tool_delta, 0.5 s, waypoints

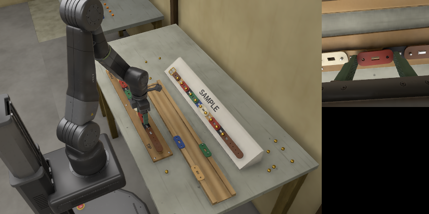R -133 968 936, 0 100 1, 40 0 -92, 71. Base. Camera 1020, -4 70 71, 100 5 0

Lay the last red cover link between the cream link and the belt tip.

R499500495499500499490 B500500500
